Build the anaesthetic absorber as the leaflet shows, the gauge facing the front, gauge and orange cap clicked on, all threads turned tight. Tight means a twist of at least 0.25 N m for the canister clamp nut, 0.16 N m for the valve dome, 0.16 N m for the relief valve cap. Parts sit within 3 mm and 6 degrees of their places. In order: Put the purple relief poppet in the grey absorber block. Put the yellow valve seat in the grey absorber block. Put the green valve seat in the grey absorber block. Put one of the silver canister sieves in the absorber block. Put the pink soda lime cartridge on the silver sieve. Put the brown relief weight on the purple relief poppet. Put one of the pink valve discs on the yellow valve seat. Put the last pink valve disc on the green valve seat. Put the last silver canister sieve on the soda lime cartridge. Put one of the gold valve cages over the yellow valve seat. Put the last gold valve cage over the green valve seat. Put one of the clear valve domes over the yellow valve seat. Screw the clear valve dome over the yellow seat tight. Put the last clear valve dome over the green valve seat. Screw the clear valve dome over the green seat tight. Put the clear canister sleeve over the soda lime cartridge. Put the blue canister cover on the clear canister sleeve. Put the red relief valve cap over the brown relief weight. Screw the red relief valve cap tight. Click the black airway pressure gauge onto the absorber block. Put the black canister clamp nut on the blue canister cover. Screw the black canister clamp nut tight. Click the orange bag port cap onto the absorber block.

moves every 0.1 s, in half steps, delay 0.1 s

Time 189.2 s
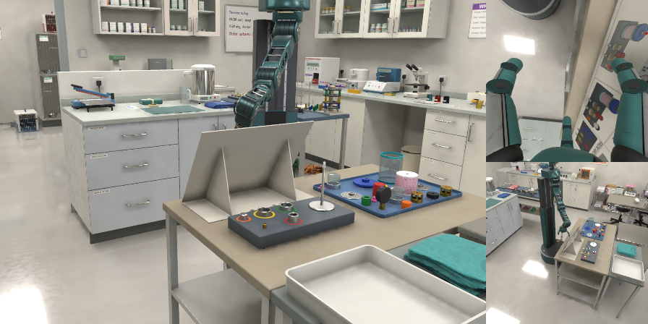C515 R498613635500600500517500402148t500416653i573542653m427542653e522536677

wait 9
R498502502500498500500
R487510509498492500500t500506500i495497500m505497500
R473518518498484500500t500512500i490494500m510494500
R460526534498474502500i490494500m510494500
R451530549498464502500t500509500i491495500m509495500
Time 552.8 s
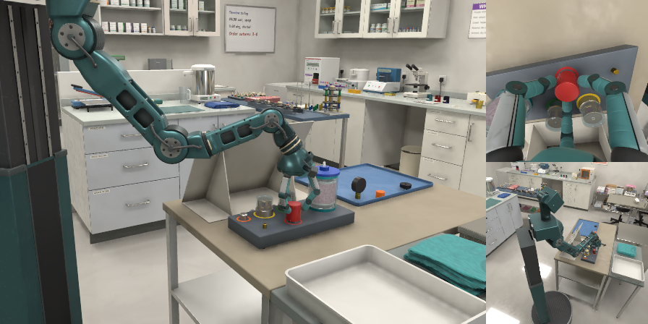C515 R531609528500600500401500515038t500473652i524514652m476514652e450568527

R498500500500594500500t500503498i494496497m508495497
R500500502500610500500i495497498m507496498
R502500500500614500500i495497498m507496498
R502500500500614500500t500505498i494496497m507496497
R502498500498610500500t500506498i492496497m509495496
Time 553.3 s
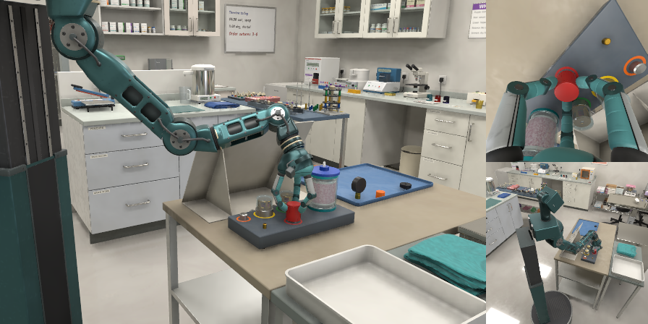C515 R531610528500600501439499579035t500474652i522513652m477513652e456562532

R502498500498600500500t500507498i491495497m510494496
R502498500500590500500
R502498498500566500500t500503499i495497498m505497498
R500498498500532502500t500499500i500500499m499500500
R502498500502490500500i501500500m499501500
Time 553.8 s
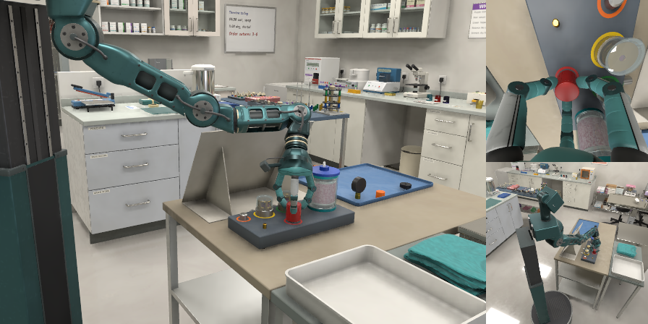C515 R531610528501600500518500598035t500474652i522513652m478513652e470543535

R502500500502450500500t500498500i501501500m498501500
R498500500500424500500t500498500i501501500m498501500
R498500500500408500500m498501500
R498500500500396500500
R498502498500388500500m499501500
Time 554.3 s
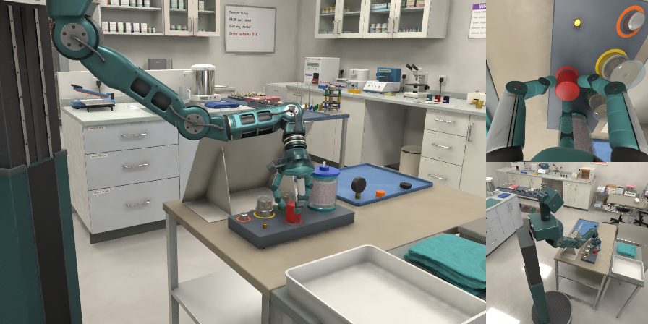C515 R532609528500600500473500596040t500471652i525514652m475514652e462555534

R500502498500386500500t500499500i501501500
R500500498500388500500m499501500
R500500500500390500500t500501500i499500500m501500500
R500500498500424500500t500507500i496498500m506497500
R500500498500472498500t500509500m508495500
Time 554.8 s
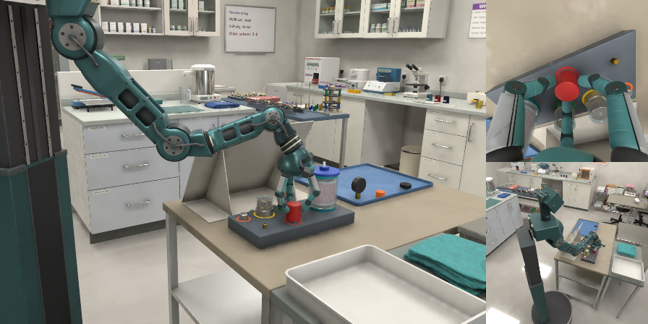C515 R531610528499600500404499527042t500471652i525515652m474515652e451567528

R498500500502532500500t500504500i496498500m504498500
R498502500500582502500t500501500i499500500m501499499
R498502500500606502500t500504498i495497498m505497497
R500502500500612500500t500508497i492495497m510494496
R500502500498614500500t500510496i489494495m512493495
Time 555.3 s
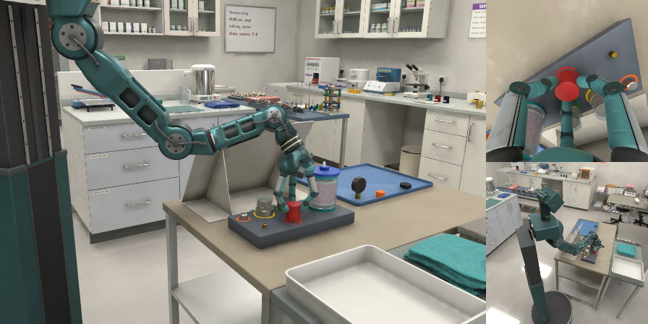C515 R531609527499600501419499558036t500474653i523513652m477513652e453565530

R500500502498612500500
R500500500498602500500
R502500500500592500500
R502500500500578500500t500506498i493496497m508495497
R500498500500546500500t500502499i498499499m502499499
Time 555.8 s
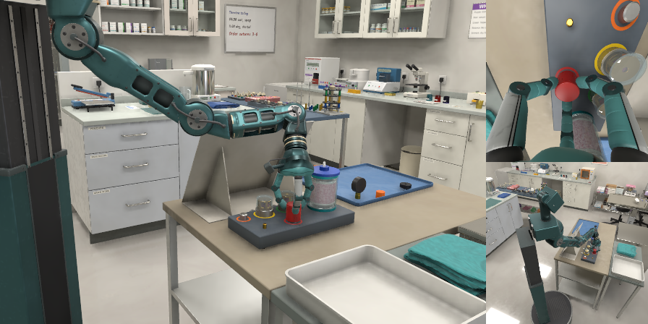C515 R531610527500600500502500600034t500475652i522513652m478513652e467549535

R502498500500508500500t500499500i501500500m499500500
R502500500500466500500t500499500m499501500
R500500500500432500500t500498500i501501500m498501500
R498500500502412500500t500498500i501501500m497502500
R500500500502400500500t500497500i502501500
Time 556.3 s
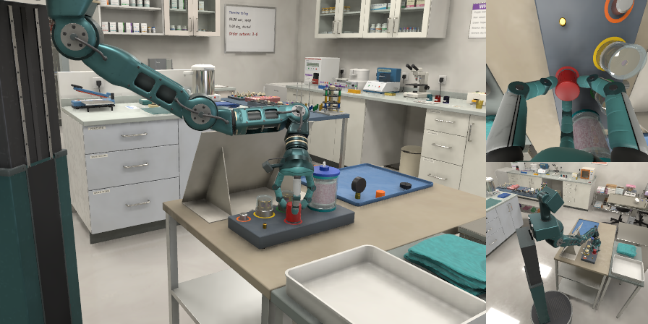C515 R532610528500600500497500600038t500473653i524514652m476514652e466549535

R500502498500392500500
R498502498500388498500t500498500
R498500498500386498500
R498500498500386500500t500499500
R500500498500408500500t500505500i496498500m504498500
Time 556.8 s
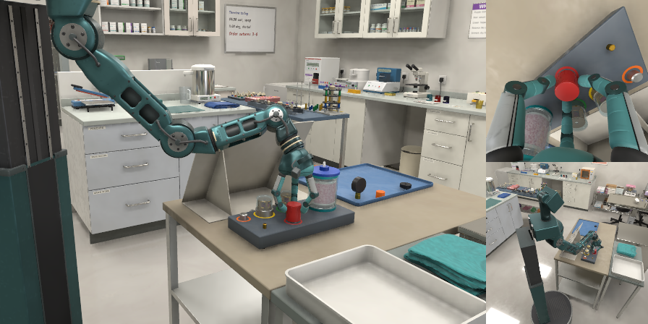C515 R531610528500600501415499553043t500470653i526515652m474515652e452565530

R502500498500452498500m509495500
R500502500500508500500t500505500i496498500
R498500500500564500500t500505500i496498500m499500500
R500500500500598500500t500502499i498499499m502499498
R500502500500610500500t500506498i494497498m507496497
